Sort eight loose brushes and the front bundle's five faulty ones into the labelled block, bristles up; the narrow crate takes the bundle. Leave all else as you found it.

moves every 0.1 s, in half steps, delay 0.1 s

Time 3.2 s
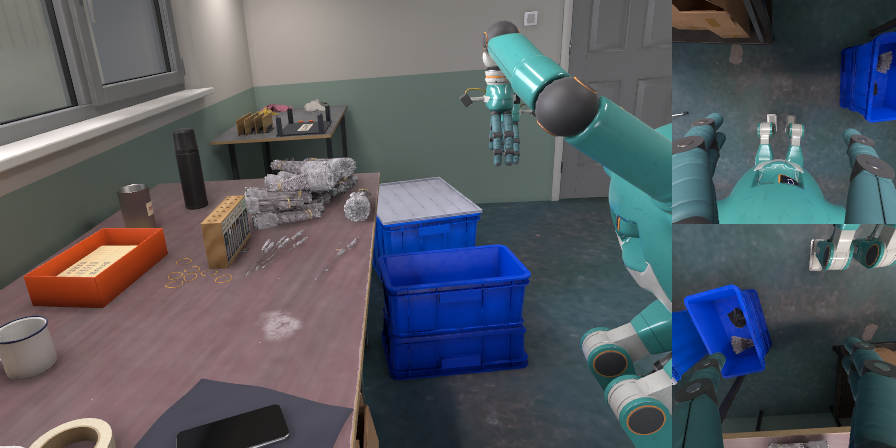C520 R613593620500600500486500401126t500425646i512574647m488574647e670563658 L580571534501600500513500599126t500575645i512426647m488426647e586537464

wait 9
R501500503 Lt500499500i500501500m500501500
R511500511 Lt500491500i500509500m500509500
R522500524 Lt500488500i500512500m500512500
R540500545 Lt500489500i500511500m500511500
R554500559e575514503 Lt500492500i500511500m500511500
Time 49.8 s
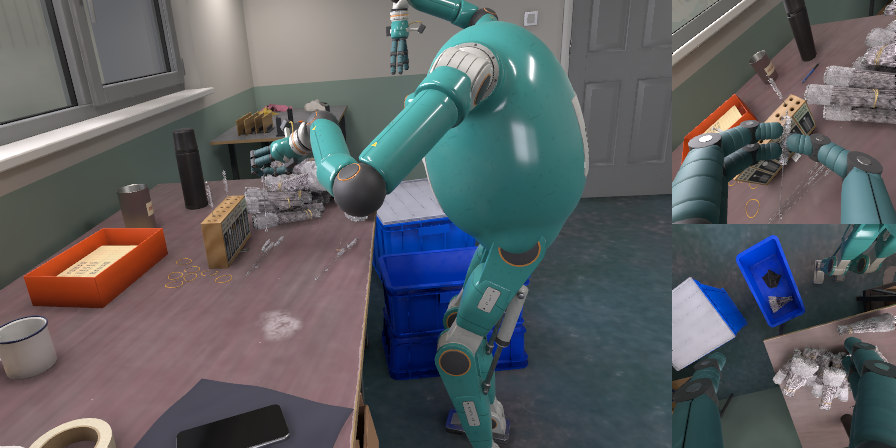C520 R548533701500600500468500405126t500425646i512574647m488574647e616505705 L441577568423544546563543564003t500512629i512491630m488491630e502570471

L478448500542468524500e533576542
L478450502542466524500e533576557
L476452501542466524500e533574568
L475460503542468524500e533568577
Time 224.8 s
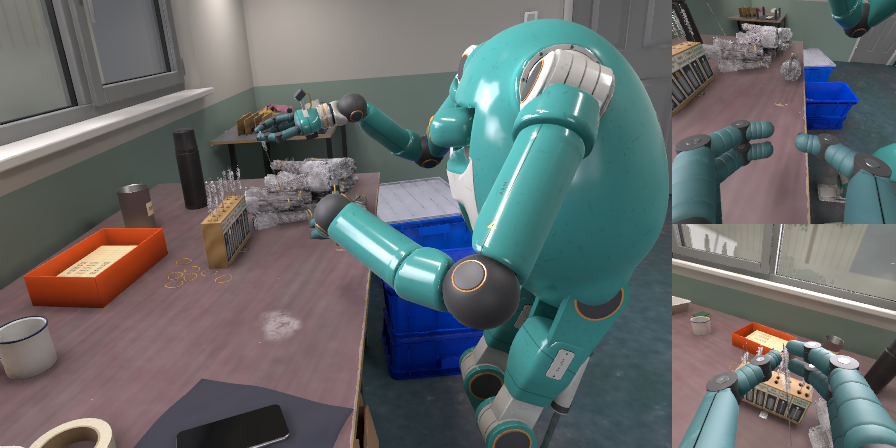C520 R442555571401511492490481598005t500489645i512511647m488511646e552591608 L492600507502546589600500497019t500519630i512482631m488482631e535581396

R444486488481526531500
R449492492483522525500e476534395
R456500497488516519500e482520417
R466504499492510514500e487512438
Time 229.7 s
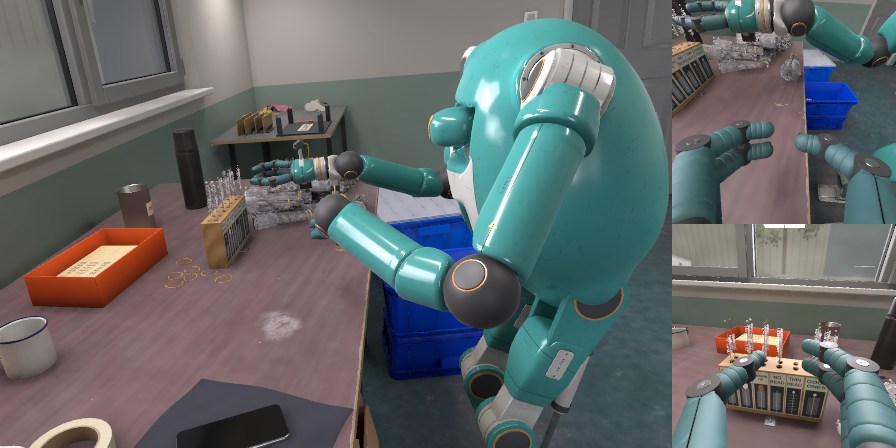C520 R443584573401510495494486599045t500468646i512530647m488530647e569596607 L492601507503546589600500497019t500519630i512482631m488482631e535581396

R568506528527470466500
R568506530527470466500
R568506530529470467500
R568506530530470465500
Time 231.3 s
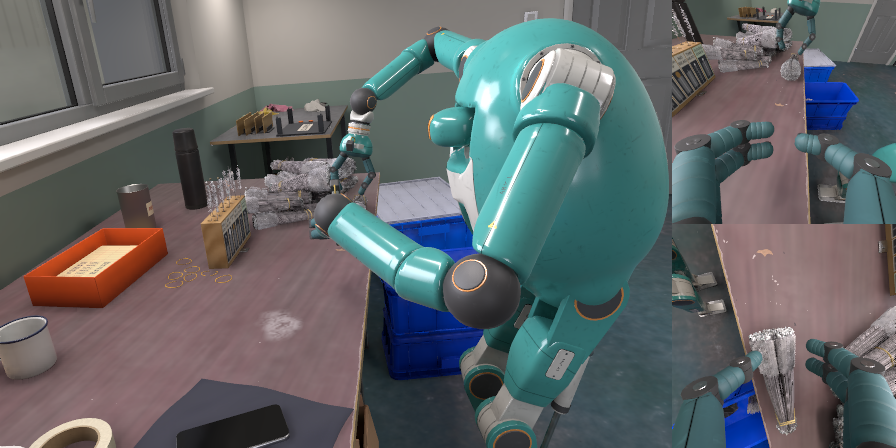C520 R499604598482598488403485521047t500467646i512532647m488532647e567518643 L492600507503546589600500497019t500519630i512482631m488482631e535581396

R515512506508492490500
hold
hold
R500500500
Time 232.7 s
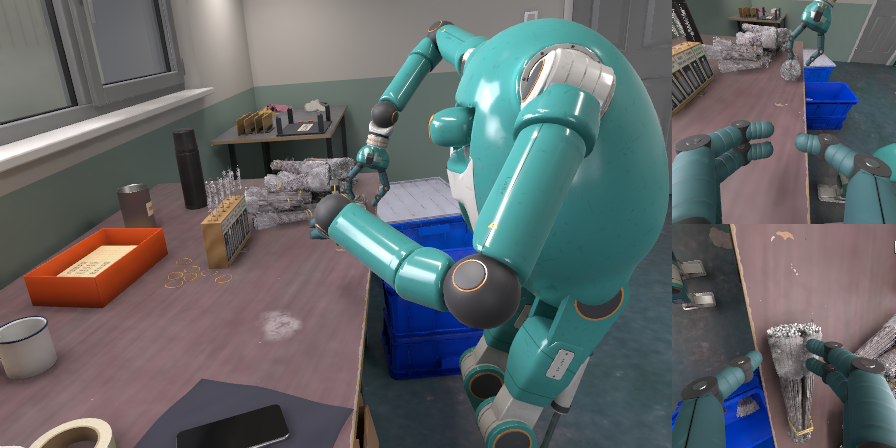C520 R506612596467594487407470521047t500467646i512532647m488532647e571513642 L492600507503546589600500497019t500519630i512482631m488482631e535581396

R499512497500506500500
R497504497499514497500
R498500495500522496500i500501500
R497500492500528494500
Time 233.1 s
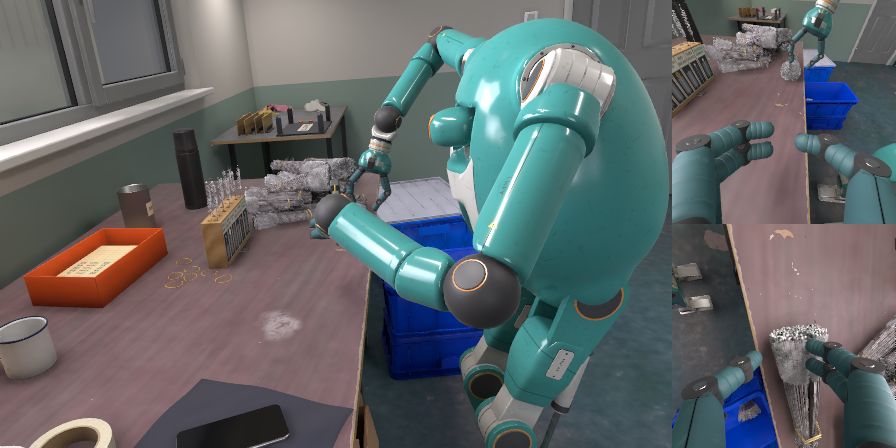C520 R506613596466594489408470527047t500467646i512531647m488532647e571517643 L492600507502546589600500497019t500519630i512482631m488482631e535581396

R496500490499532493500
R496500490499532493500m500499500
R493502491499534493500i500504501
R493502491499534491500i500505501
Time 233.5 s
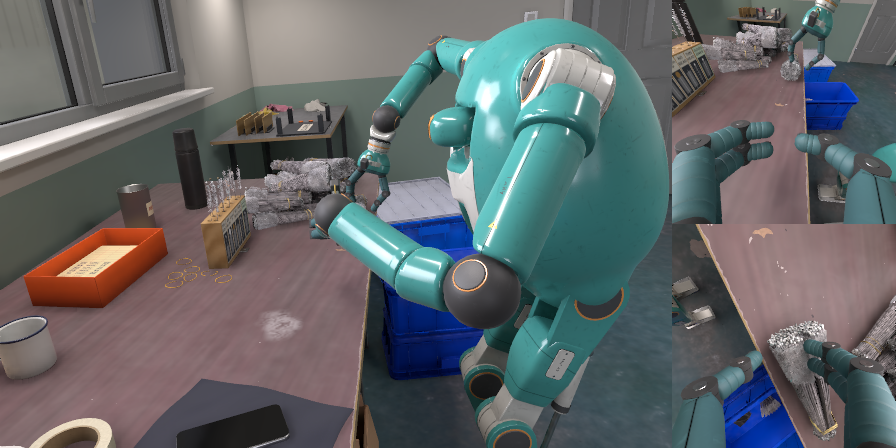C520 R505613594469595496416474548047t500467646i512528646m488534647e570525644 L492600507502546589600500497019t500519630i512482631m488482631e535581396

R493502491499534491500i500507501m500496499
R492502492499534491500
R492504492499534493500i500508501m500495499
R492504494499532493500i500509501m500495499
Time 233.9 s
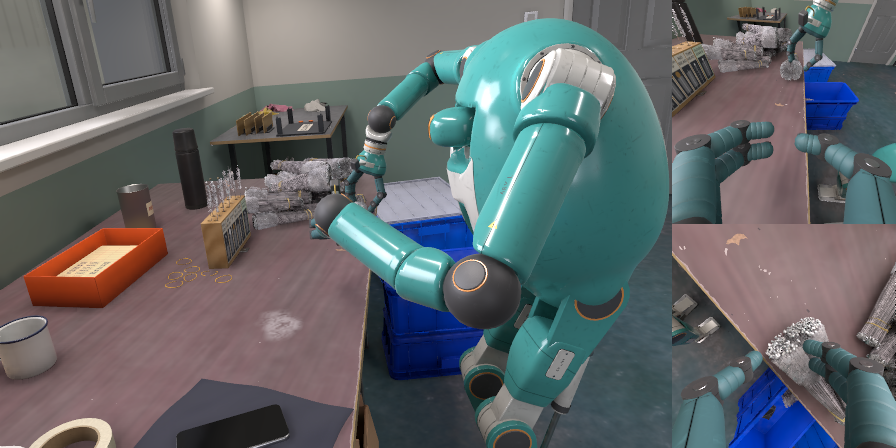C520 R504613592473596503429479567048t500467646i512530646m488534647e567536643 L492601507503546589600500497019t500519630i512482631m488482631e535581396

R495500496499524493500i500506501m500495500
R499498497500516496500
R502490501500502500500m500494500
R504482506499488502500m500493499
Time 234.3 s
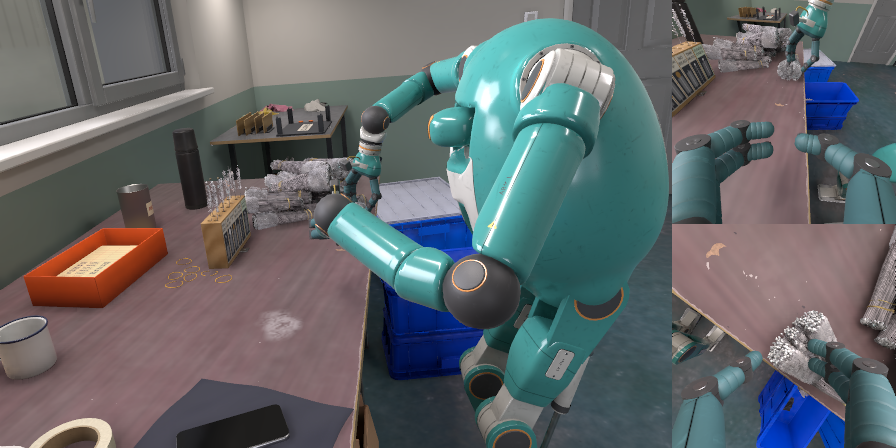C520 R503613591477597506440481578050t500467646i512534647m488534647e565539642 L492600507502546589600500497019t500519630i512482631m488482631e535581396

R503482519500476500500i500499500
R498488532500466496500i500497500m500500499
R495494543500458494500i500496499m500503500
R495494550500452494500
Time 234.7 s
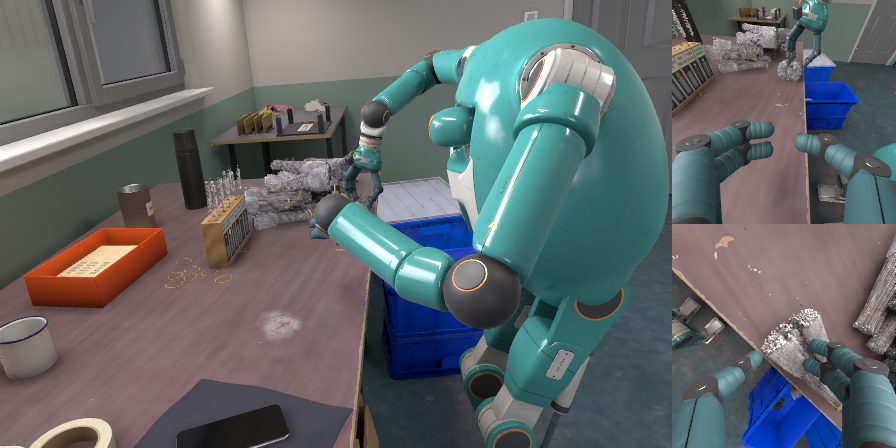C520 R503609596478598501425482564047t500467646i512534647m488529646e568526643 L492600507502546589600500497019t500519630i512482631m488482631e535581396

R494494552500450494500m500503501
R494494552500452494500
R494496545500456494500
R496498537500462494500
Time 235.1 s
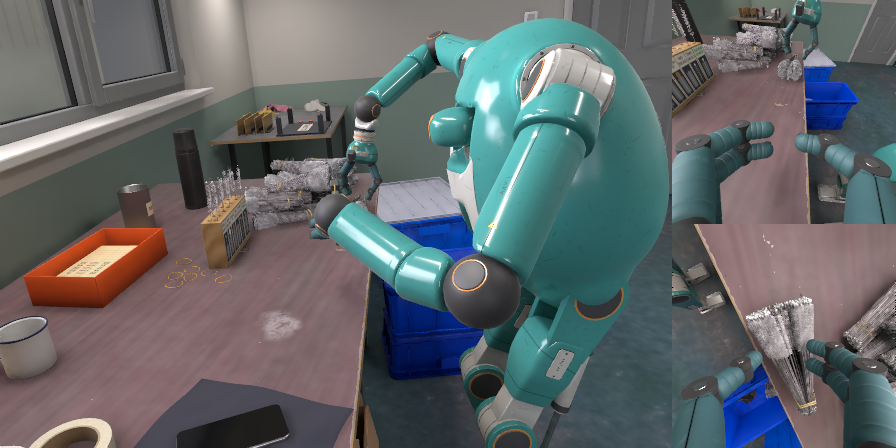C520 R502608607484599495407487534048t500467646i512532646m488532647e570517643 L492600507502546589600500497019t500519630i512482631m488482631e535581396

R497498527500474496500
R499498517501484498500
R499500508501492498500
hold
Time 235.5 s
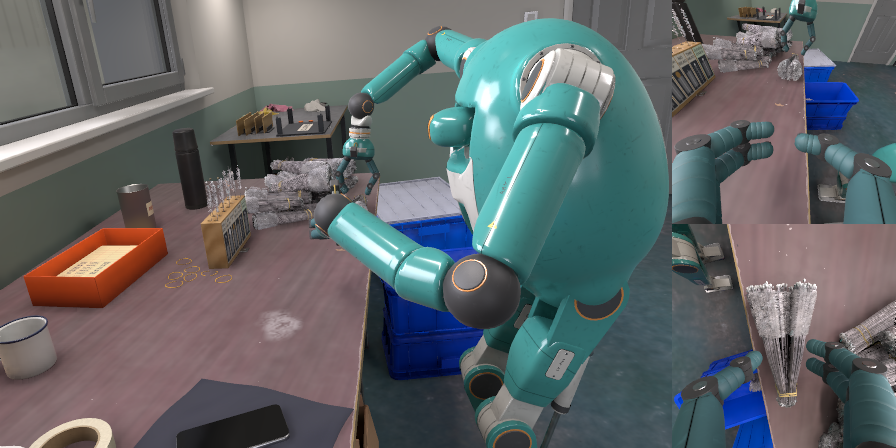C520 R502608612488599492402489517048t500467646i512532646m488532647e570516643 L492600507502546589600500497019t500519630i512482631m488482631e535581396

hold
hold
hold
R506504496498502506500
R509508493494504510500
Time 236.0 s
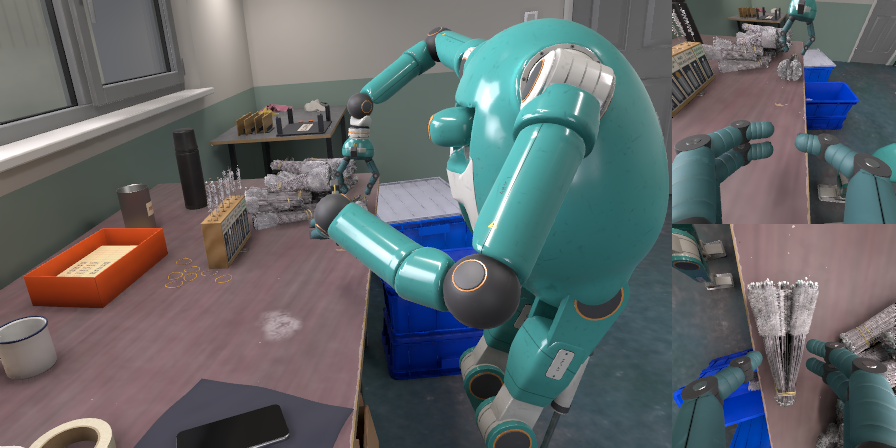C520 R501608611488599492402489517048t500467646i512532646m488532647e570515642 L492600507503546589600500497019t500519630i512482631m488482631e535581396

R518514488486506518500
R521518485479508524500
R524518484479508524500
R519518486482506523500
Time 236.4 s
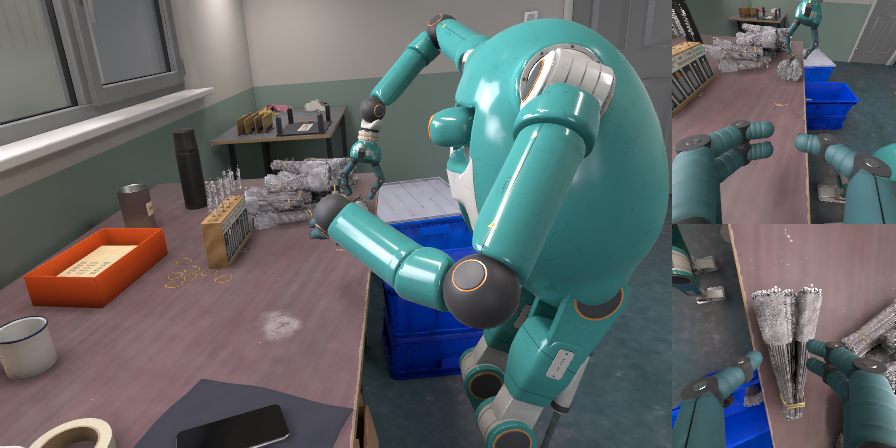C520 R505611609474595482405478523048t500467646i512532646m488532647e571504640 L492600507503546589600500497019t500519630i512482631m488482631e535581396

R512518487489504517500
R506518492492504508500
R502520494497502503500
R501520498
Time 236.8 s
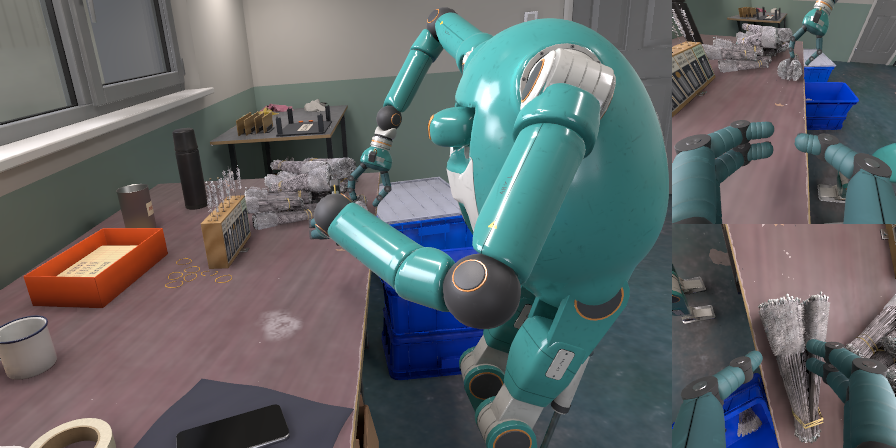C520 R507615606464590476409471529048t500467646i512532646m488532647e571505640 L492600507503546589600500497019t500519630i512482631m488482631e535581396

R499514497
hold
R500500500
hold
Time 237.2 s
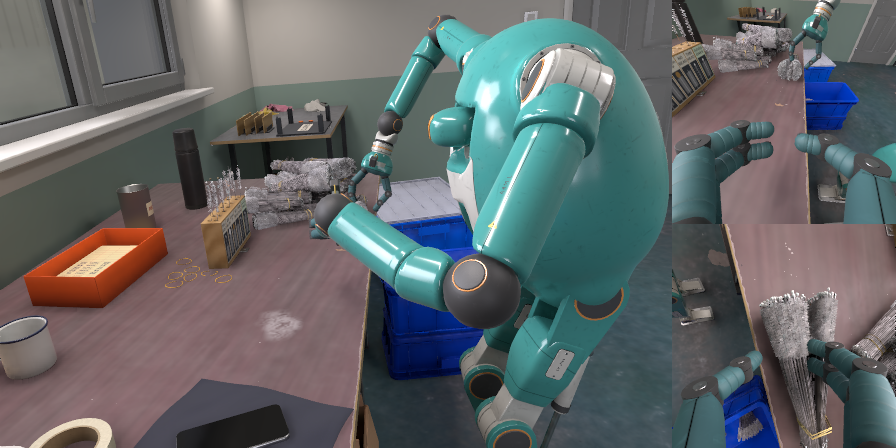C520 R507618606463590476409471528048t500467646i512532646m488532647e572508641 L492600507502546589600500497019t500519630i512482631m488482631e535581396

hold
R500500496
R498498490
R497498486
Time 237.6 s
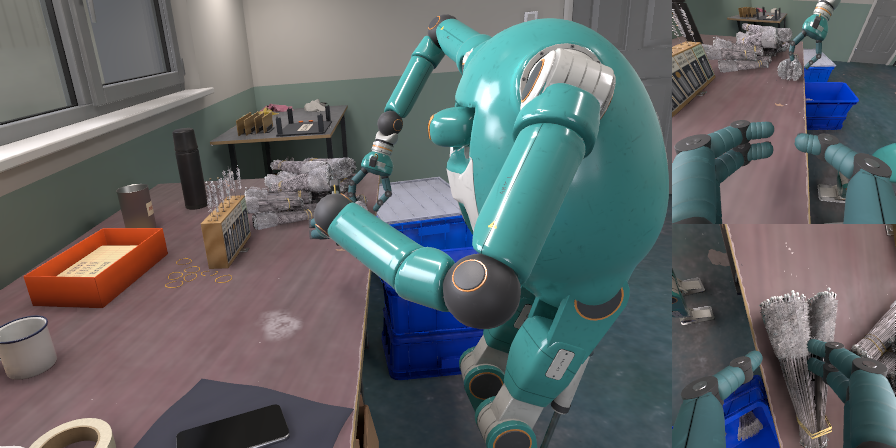C520 R507618606464590476409471528048t500467646i512532646m488532647e572508641 L492600507502546589600500497019t500519630i512482631m488482631e535581396

R497500486
R497500486
R496498483
R498498480
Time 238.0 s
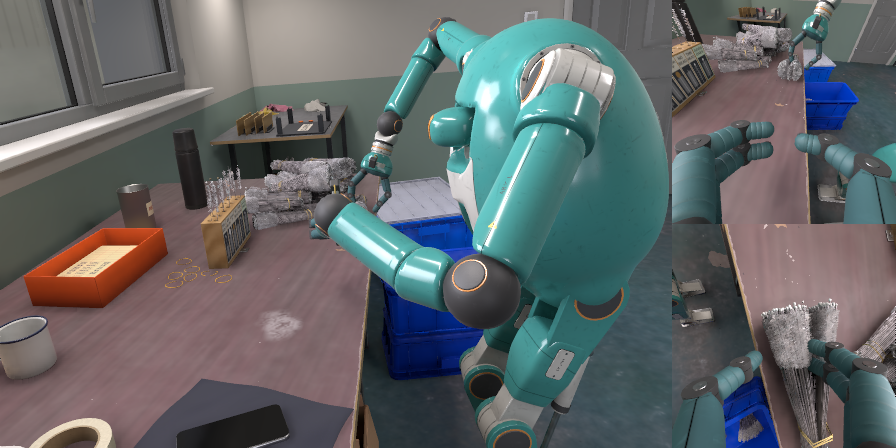C520 R506617603463590476409471528048t500467646i512532646m488532647e572510642 L492600507502546589600500497019t500519630i512482631m488482631e535581396

R496498479
R495498481
R495498481
R497498481
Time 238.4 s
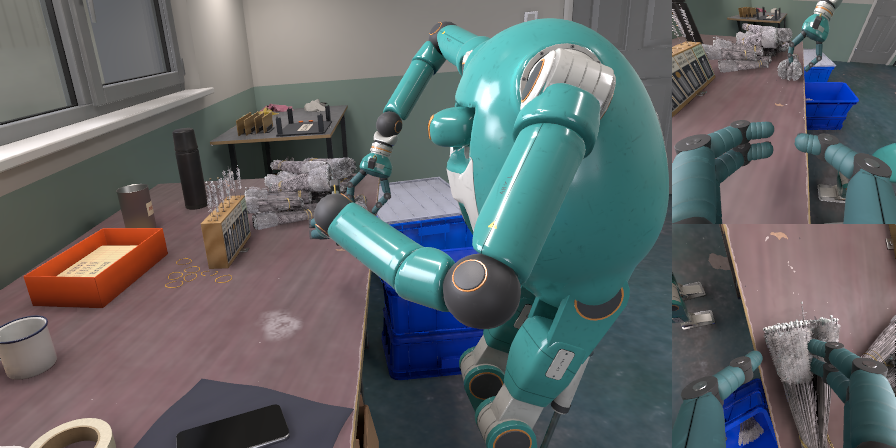C520 R506617598463590476409470528048t500467646i512532646m488532647e573514642 L492600507503546589600500497019t500519630i512482631m488482631e535581396

R496498483
R498500488
hold
R500500500
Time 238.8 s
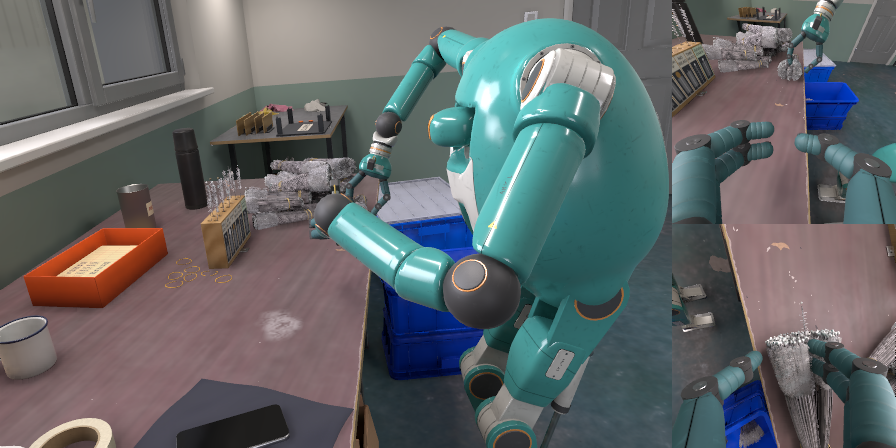C520 R505617595463590476409470528048t500467646i512532646m488532647e573516643 L492600507503546589600500497019t500519630i512482631m488482631e535581396

hold
hold
R500482500
R498466499501500498500
R492466494503498493500
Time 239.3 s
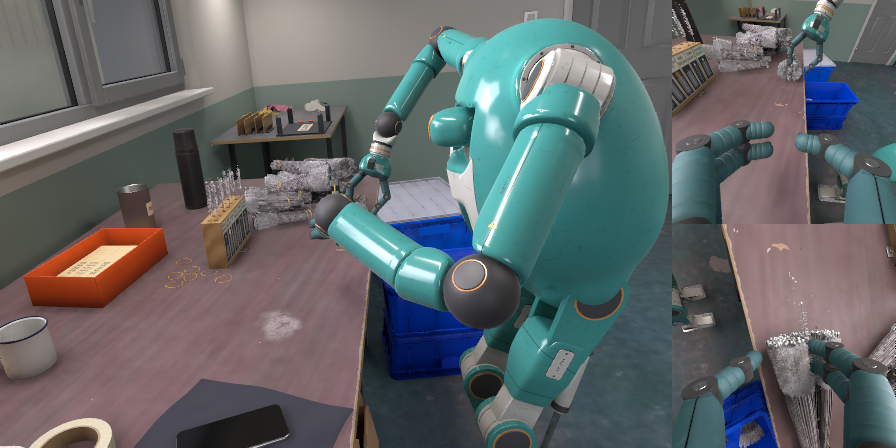C520 R505614595463590476409470528048t500467646i512532646m488532647e572511642 L492600507503546589600500497019t500519630i512482631m488482631e535581396

R482474491508498486500t500505500i500496501m500495500
R472482484514496477500t500513500i500489501m500488500e482572512
R466486477517494470500i500488501m500488500e458612507
R464490472516494466500t500506500i500494500m500494500
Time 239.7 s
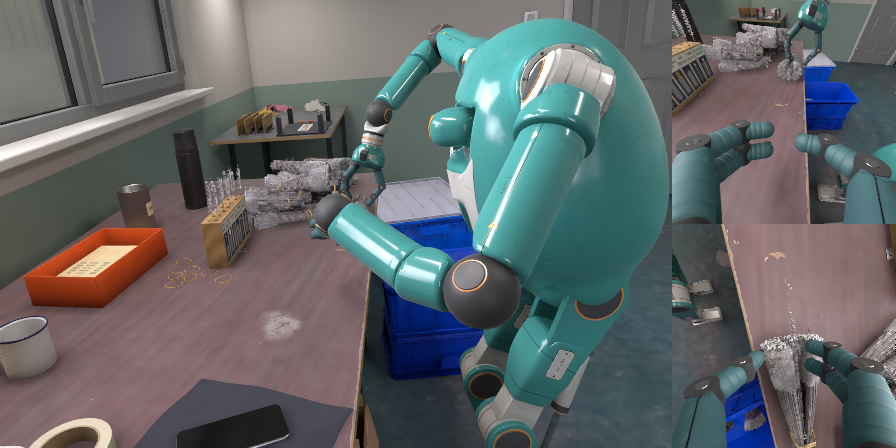C520 R501609593476595482405481525034t500475646i512527647m488526647e568524643 L492601507503546589600500497019t500519630i512482631m488482631e535581396

R466488473517494468500t500502499i500498499
R478494480514496476500t500501500i500497500m500498500
R486492488511498485500i500497500
R493496495506498492500t500501500i500497500
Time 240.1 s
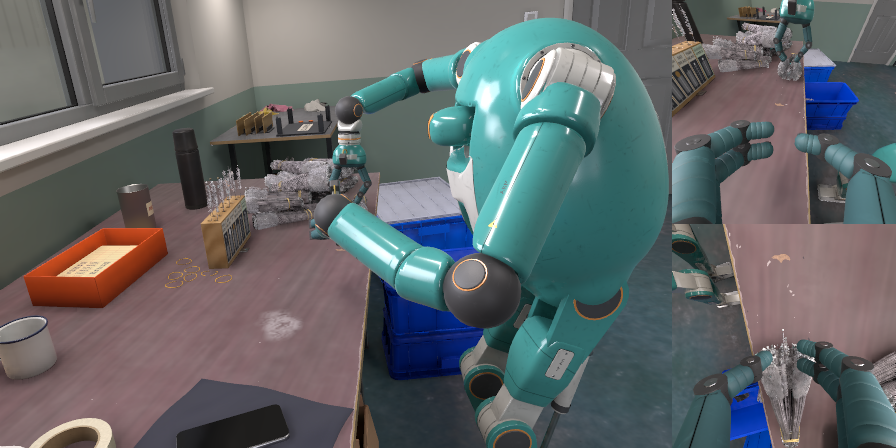C520 R495607588496600492402498520025t500479646i512521647m488521647e554539640 L492601507503546589600500497019t500519630i512482631m488482631e535580396

hold
Rm500499500
hold
hold
R501514498t500501500i500499500m500499500
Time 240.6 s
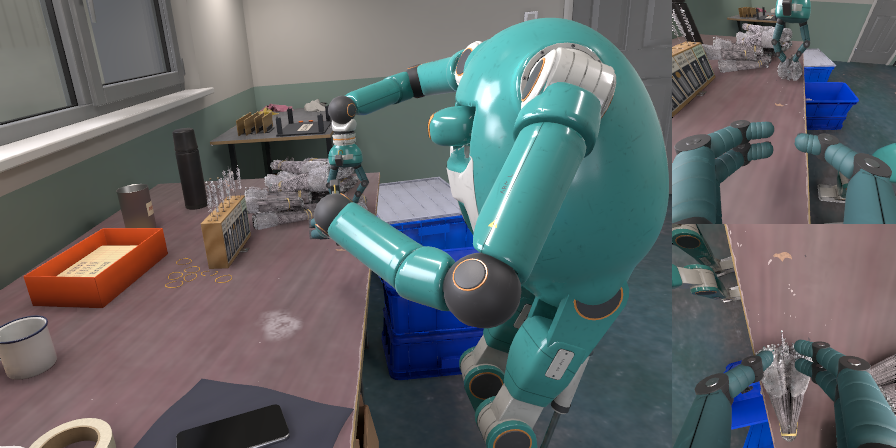C520 R495606587499600494402500519022t500480646i512519647m488519647e553540639 L492600507503546589600500497019t500519630i512482631m488482631e535580396

R501528498
R501534498m500499500
R503534499500498500500
R503530499
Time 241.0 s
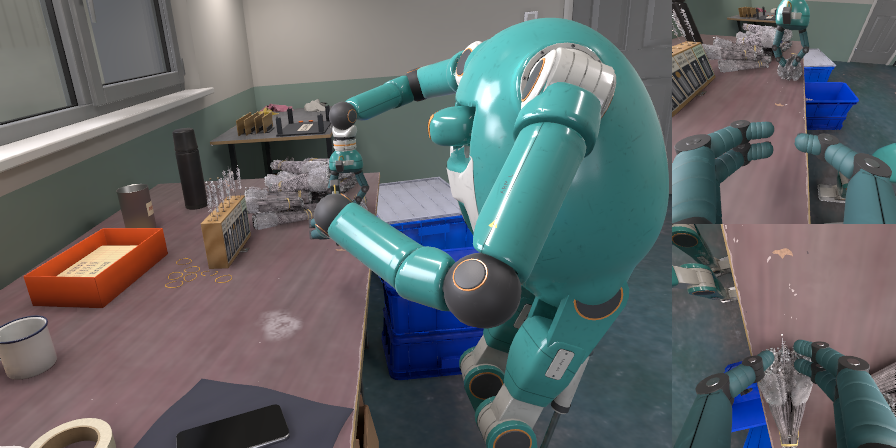C520 R495612587499600494402500519021t500481646i512518647m488518647e553544638 L492601507503546589600500497019t500519630i512482631m488482631e535580396

R501524498
hold
R500504500
hold
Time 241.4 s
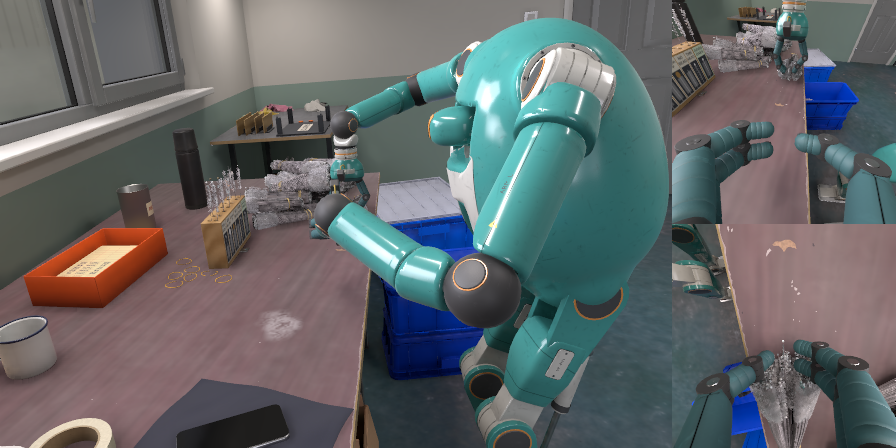C520 R495616587499600494402500518020t500481646i512518647m488518647e553545638 L492600507502546589600500497019t500519630i512482631m488482631e535580396

Rt500505500i500494500m500495500
hold
Rt500505500i500494500m500495500
Rt500505500i500494500m500495500
Rt500505500i500494500m500495500
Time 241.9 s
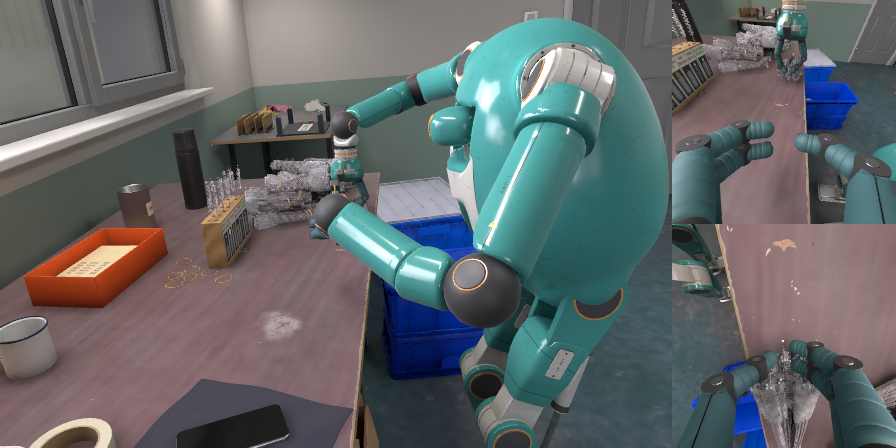C520 R495616587499600494402500518010t500486646i512513647m488513647e553545638 L492600507502546589600500497019t500519630i512482631m488482631e535580396

Rt500505500i500494500m500495500
Rt500502499i500498499m500499499
Rt500506497i500495497m500496498
Rt500510495i500492496m500493497
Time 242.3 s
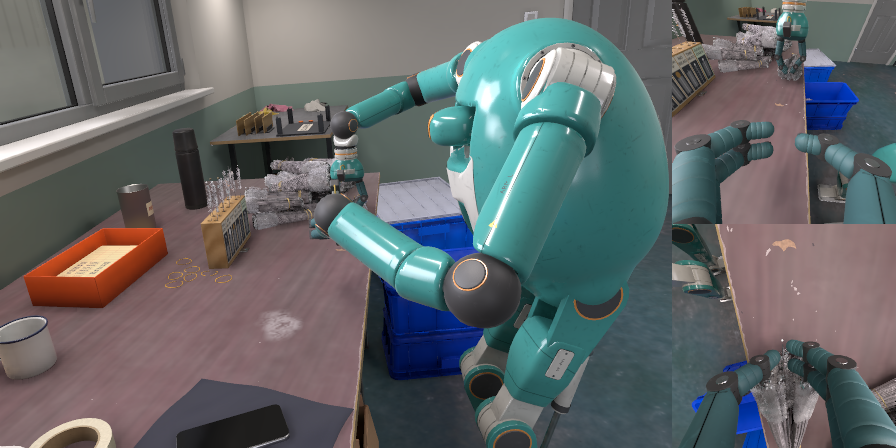C520 R495616587499600494402500518007t500487646i512511648m488511647e553545638 L492600507503546589600500497019t500519630i512482631m488482631e535580396

Rt500512495i500490496m500491497
hold
hold
R496494488 L499498491498498499500
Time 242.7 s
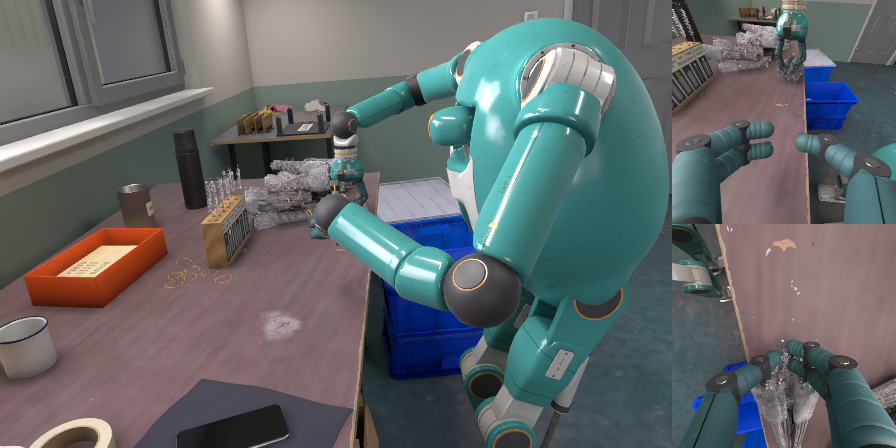C520 R495616587499600494402500518005t500488645i512510647m488511647e553545638 L492600507503546589600500497019t500519630i512482631m488482631e535580396

R495482476m500492496 L499494482496496498500
R493462480 L499490465490494498500
R492446492499502502500 L499484450486492497500
R485442500494508510500 L499478428481490494500
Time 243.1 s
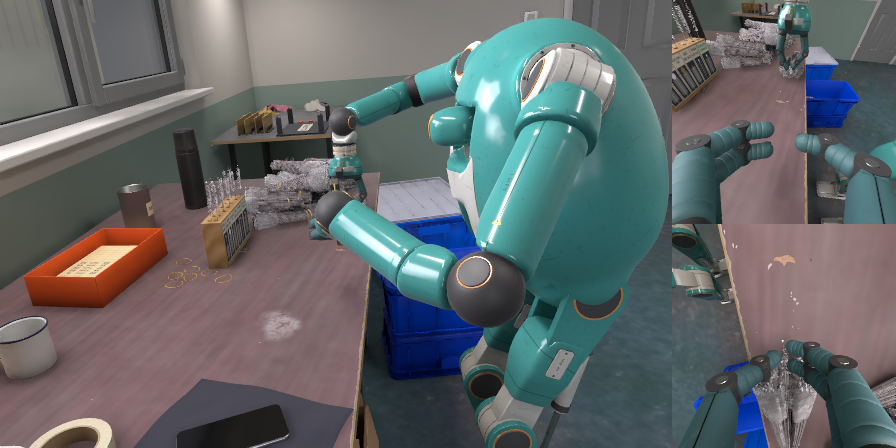C520 R494610583499600494402500518005t500488645i512510647m488510646e550544637 L492599502500551586600498501019t500519630i512482631m488482631e536576391

R475446498485516520500 L500474411475486492500
R462444497477524529500 L498472404473484491500
R451436497475528535500 L497472402473484491500
R447430498473530539500 L497472402473484491500
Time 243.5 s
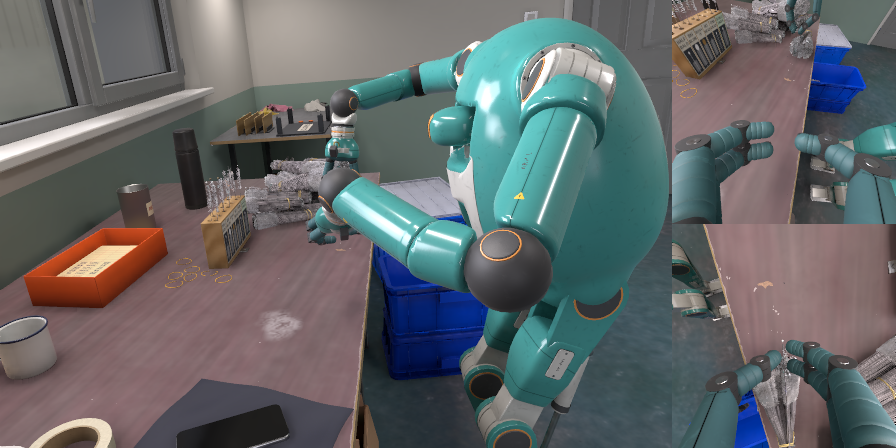C520 R487598583480597483406487532005t500488645i512510647m488510646e557535641 L491594482495565575599494513019t500519630i512482631m488482631e540561378

R445428497471532540500 L497472402474484489500
R446430495471532540500 L498472404474486489500e526416459
R444432494472532542500 L497472403473484491500
R444436494472530541500 L497472403473484491500
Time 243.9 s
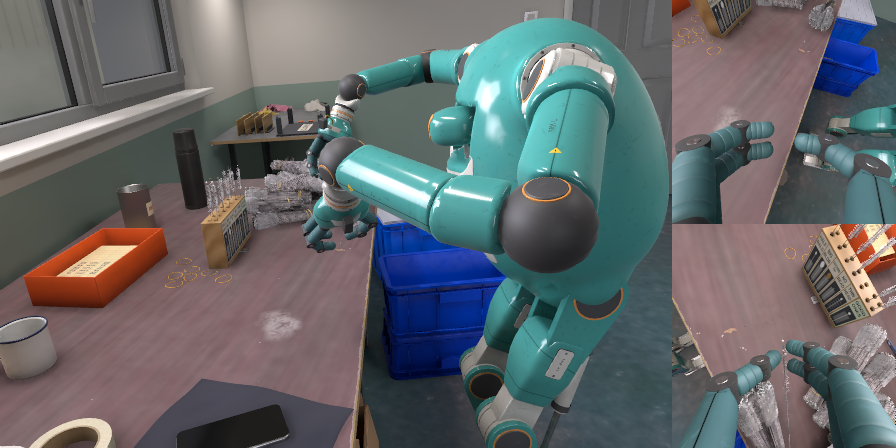C520 R475582581448581472424471558005t500488645i512510647m488510646e565529643 L491588460492579560596490526019t500519630i512482631m488482631e546543369

R444440494471530540500 L497474403473484491500
R443444492470532542500 L497474403473484491500
R443446492472532542500 L497472403473484491500
R442452493472532541500 L497472403473486491500
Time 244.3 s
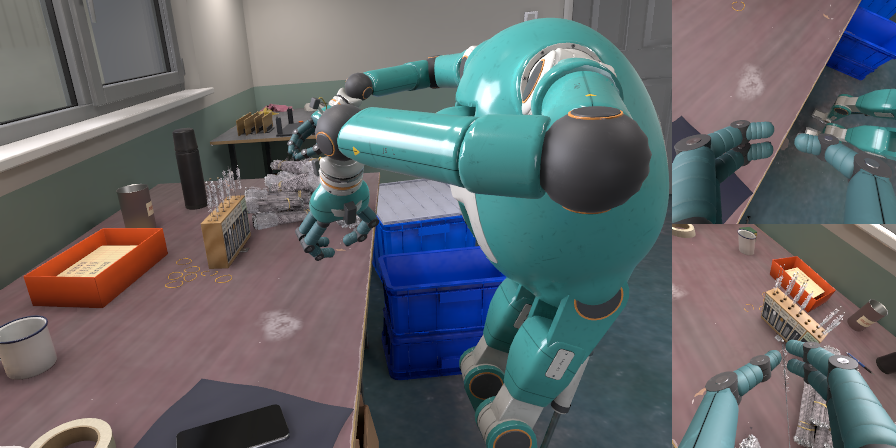C520 R462569580421555473449467580005t500488645i512510647m488510646e566544642 L491582439491590542591490539019t500519630i512482631m488482631e553527365

R438454492472532541500 L495474403473484491500
R435460490472532541500 L497476403472484490500
R433464490472532541500e454642407 L497474402472484490500
R437472491472532541500e455628393 L497474403473484491500
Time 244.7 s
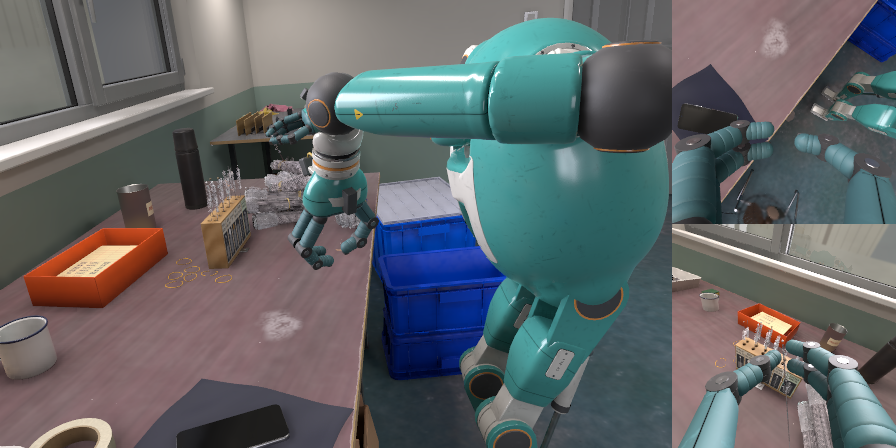C520 R448558578404524485479475595005t500488645i512510647m488510646e558574627 L490576417494597522586494551019t500519630i512482631m488482631e558516365

R439478490475530539500e457614378 L496474405473484491500
R445484492480526533500e462588383 L498478421477488493500
R450492495483522525500e467562396 L498484441483490495500
R458498498487516521500 L499490461489492495500
